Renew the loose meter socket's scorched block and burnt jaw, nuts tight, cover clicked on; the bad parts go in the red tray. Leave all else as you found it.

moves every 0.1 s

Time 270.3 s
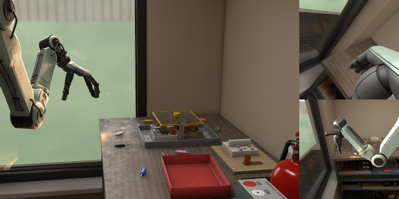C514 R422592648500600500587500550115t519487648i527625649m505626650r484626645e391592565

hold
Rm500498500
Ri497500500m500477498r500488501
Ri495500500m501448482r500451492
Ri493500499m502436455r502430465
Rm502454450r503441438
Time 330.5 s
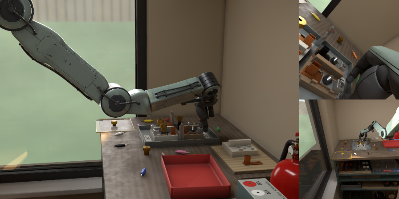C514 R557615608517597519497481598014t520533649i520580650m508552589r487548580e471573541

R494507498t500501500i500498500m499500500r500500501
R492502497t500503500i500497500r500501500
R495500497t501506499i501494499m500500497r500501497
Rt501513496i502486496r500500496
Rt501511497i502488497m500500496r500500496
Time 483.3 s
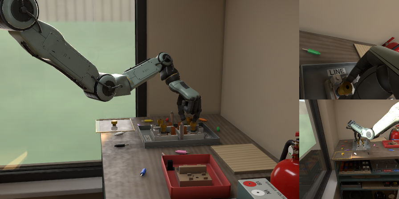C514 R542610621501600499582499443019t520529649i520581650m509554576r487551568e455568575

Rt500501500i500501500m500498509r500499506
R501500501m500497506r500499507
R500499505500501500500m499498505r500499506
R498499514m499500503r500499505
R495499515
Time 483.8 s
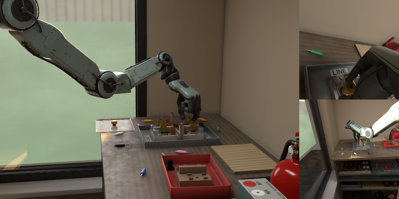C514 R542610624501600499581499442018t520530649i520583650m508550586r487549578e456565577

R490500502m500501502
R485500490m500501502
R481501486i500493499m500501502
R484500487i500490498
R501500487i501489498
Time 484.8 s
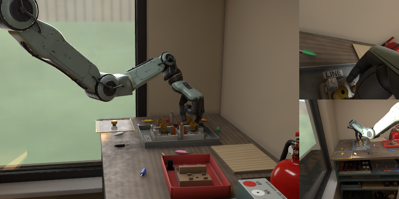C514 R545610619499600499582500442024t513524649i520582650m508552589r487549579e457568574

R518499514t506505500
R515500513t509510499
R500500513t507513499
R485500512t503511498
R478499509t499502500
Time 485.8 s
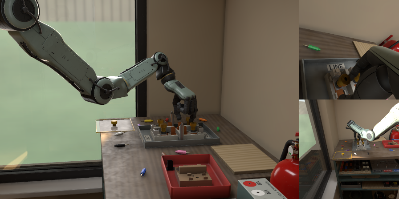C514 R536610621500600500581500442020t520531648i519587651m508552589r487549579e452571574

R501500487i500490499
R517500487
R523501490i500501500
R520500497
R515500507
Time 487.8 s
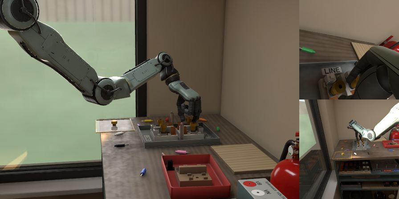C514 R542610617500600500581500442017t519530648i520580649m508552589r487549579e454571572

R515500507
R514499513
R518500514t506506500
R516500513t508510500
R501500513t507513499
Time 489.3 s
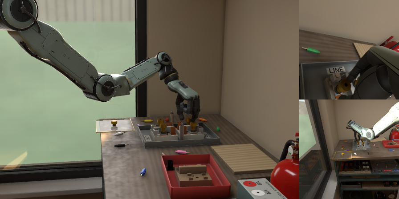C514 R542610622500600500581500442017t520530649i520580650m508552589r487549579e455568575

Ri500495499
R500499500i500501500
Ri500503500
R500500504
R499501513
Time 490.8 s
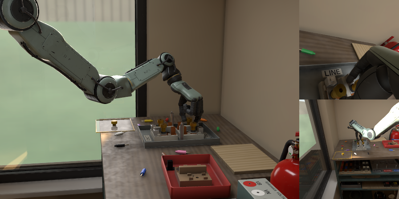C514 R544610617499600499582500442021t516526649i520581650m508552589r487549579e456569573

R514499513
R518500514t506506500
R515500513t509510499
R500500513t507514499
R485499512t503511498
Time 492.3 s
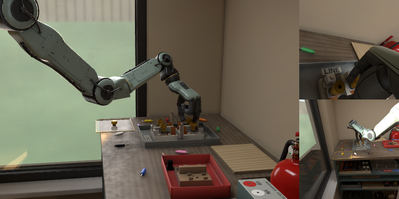C514 R543610617500600500581500442018t519529649i520581650m508552589r487549579e454571572

R515500507
R514499513
R518500514t506506499
R514500510t508510499
R493500502t507513498
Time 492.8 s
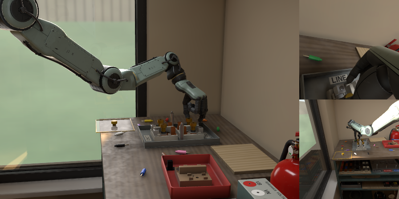C514 R548610623499600499582500442022t521526649i520582650m508552589r487549579e460561577

R478499496t503512498
R482499496t500508499
R493499499t497506499
Rt497504500
Rt497502500
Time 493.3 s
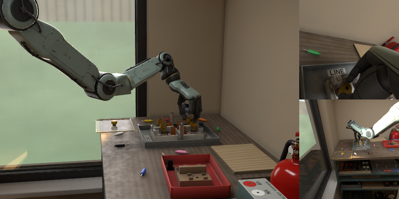C514 R543610622500600500581500442014t521534648i520582650m508552589r487549579e456567575

R500500503t497501500
R497500512t498500500
R494500514t499499500
R490500503t500496500
R486500492
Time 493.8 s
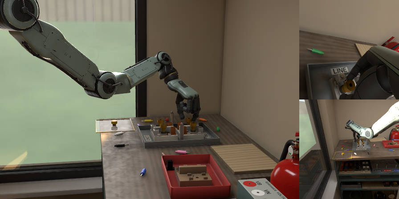C514 R541610625500600499581499442018t519533648i520588651m508552589r487549579e455566577

R481501488i500493499
R484501487i500490499
R500500486i500489499
R516500486i500493499
R522501491i500501500
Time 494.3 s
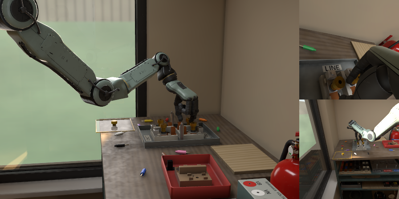C514 R540610617500600500581500442016t519531648i520579650m508552589r487549579e453572572

R520501498
R516499507
R515498512t503502500
R518500514t508505500
R515500515t513509500
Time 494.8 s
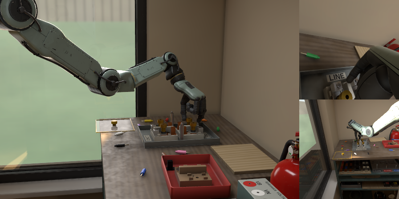C514 R548610622499600499582500443029t510518649i520581650m508552589r487549579e459563576

R502499516t517514500
R487500514t510515499
R478500509t500503500
R479499501t496498500
R483500492
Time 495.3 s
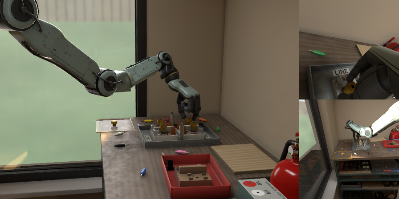C514 R541610626501600500582499442018t521532648i521585650m508552589r487549579e456564578

R485501487t497497500i499499500
R481502486i499494499
R486501490i499491499
R508499498i501490498
R524500502500496500500i501493499
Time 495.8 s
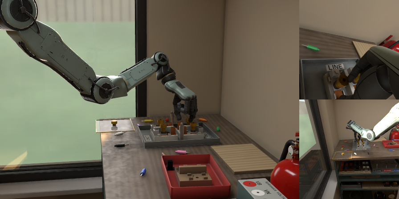C514 R539610621500600500582499442019t520530648i520583650m508552589r487549579e453570574

R519501503500487500500i500494499
R507501501500477500500
R500499499500469500500i500502500
R498498499500464500500
R500500500501462500500i500503500
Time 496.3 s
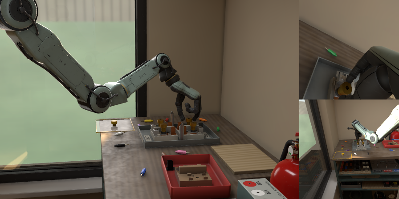C514 R542610622500600499600500491017t519530648i521580649m508552589r487549579e452576566

R501502500501466500500
R501503499500480500500
R500504499500493500500
hold
hold
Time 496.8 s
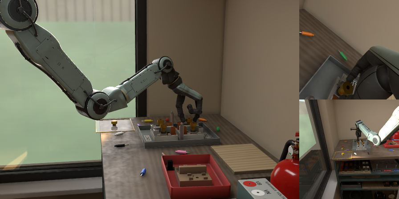C514 R543611622500600499599500517017t519530648i521581649m508552589r487549579e451581560

Ri499501501
hold
Rt500502501
Rt500504500i500498500
Rt500505500i500495500
Rt500506500
Rt501500500i500495500
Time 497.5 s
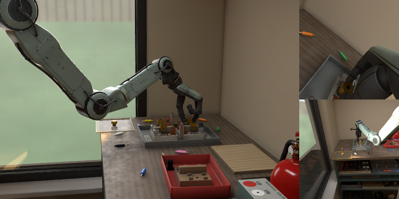C514 R543611622500600499599500517013t519534649i520578650m508552589r487549579e451581560

Rt500501500i500498500
Rt501510497i502490497m500500498r500500498
Rt502520494i503481494m500500496r500500496
R500500500500502500500t502525492i504477492
R500500500501510500500m500500496r500500497
R500500501500519500500t502524492i504477492m500500496r500500497
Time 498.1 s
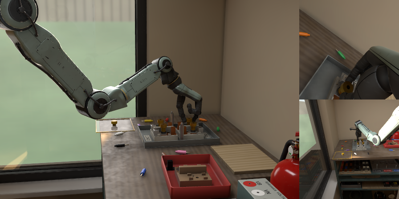C514 R543612622500600500600500510009t519536648i521575650m508552585r487549575e451580561

R500500501500525500500m500500496r500500497
R500499500500527500500m500500496r500501497
R500499499499527500500t507524493m500500496r500501497
R499499499499527500500
R499499499500526500500t511524493i502479492m500500497r500501497
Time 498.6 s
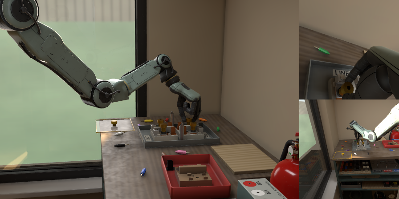C514 R543612622500600500590500457008t514536648i522574650m508553579r487550570e453573570

R499499499500523500500
R499499500499514500500t511524492m500501498r500501498
hold
Rt513524493m500501499r500501499
hold
Rt510517495i502485495
Rt503505499i501496499
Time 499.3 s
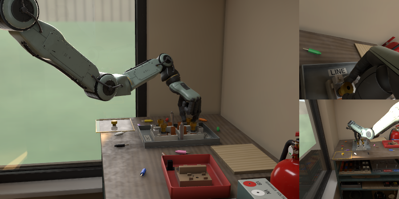C514 R543612622500600499582499442009t513536648i521574650m508554576r487552567e456567575

Rt500499500i500501500r500499501
hold
Rt500499500i499500500
Rt500499500
Rt500497500i499502500
Rt502493500i499506499m500498504r500499503
Rt504492500i499511499m500497505r500499506
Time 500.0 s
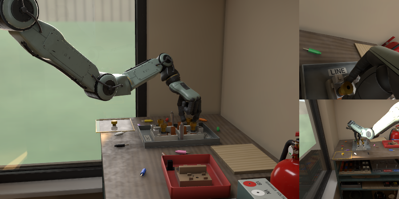C514 R543611622500600499582500442015t513532648i520579650m508553577r487550569e456567575

Rt505494501i499508500m500499508r500498508
Rm500500508r500499507
Rt502499500m500501507r500499505
R500498500i500499500m500501504
R500489500t501500500m500501503
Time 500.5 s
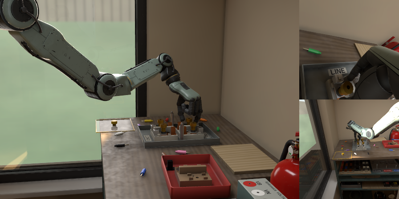C514 R542611622500600499582500442025t518526648i519588650m508552588r487548579e456567575

R501480500r500500501
R500476500
R500477499
R500484500
R498490501
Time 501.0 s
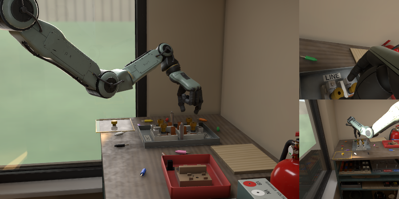C514 R543600622500600500582499442025t519526649i519587650m508552589r487548580e457565576

R492492503500497500500
R484492506500494500500
R473497510500490500500
R462503514500487500500
R454508517500484500500
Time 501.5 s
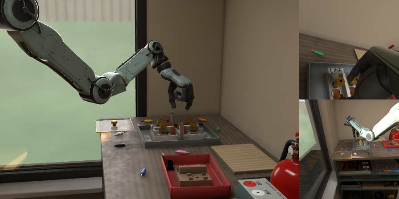C514 R531598626501600500589499454025t519526649i519587650m508552589r487548580e449572575

R450509519500482501500
R448508519500481501500
R448508519500481501500
R448509519500481501500
R448508519500481500500
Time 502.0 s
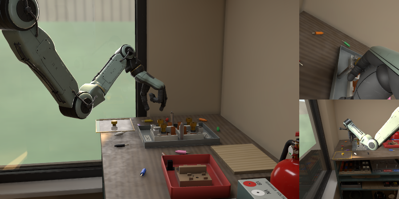C514 R503603637501600500599499488025t519526649i519587650m508552589r487548580e432584570

R448508519500481500500
R448508519500482501500
R449509519500482501500
R449508519500482501500
R453507518500483501500
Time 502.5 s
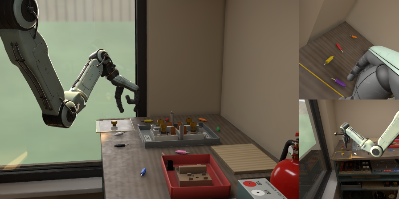C514 R474607647501600500597499524025t519526649i519587650m508552589r487548580e419591565

R458508516500485501500
R470511512500489501500
R481515507500493501500
R491518503500496501500
R498518501
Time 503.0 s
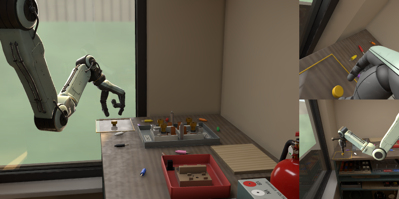C514 R459614653501600499591500542025t519526649i519587650m508552589r487548580e413593562

R500512499
hold
R501499500
hold
hold
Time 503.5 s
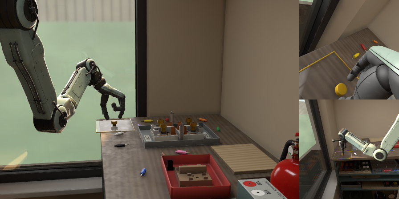C514 R459617653500600499591500542025t519526649i519587650m508552589r487548580e413594560

R500501500
R501508502501500500500
R502515503
R501516502
R500513501
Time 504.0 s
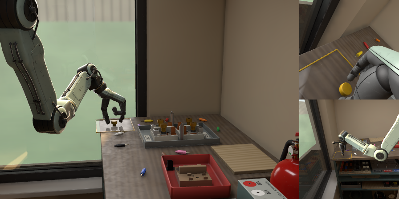C514 R460623654500600500591500542025t519526649i519587650m508552589r487548580e413594559

R500508500
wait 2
Rt500502500i500498500
Rt500505500i500495500
hold
Rt500505500i500495500
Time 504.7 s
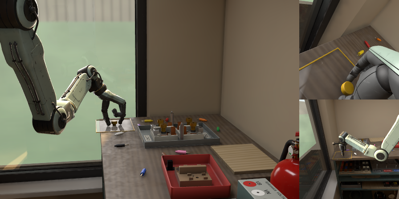C514 R460624654500600500591500542019t519530649i520584650m508552589r487548580e412595559

Rt500504500i501495500
Rt500504500i501495500
Rt500504500i501495500
Rt500499500i500495500
Rt500501500i500499500
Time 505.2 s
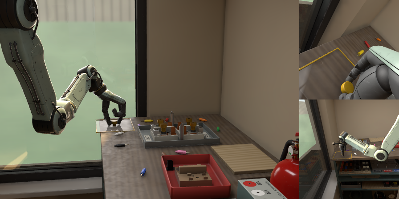C514 R460624654500600500591500542013t519533649i521577650m508553589r487548580e412595559

Rt501508498i501493498m500500499r500500499
Rt502516496i502487496m500499496r500500496
Rt502520494i503482494
R500498500m500500496r500500496
R500490500t502519494i503482494m500500496r500500497
R500480500m500500496r500500497
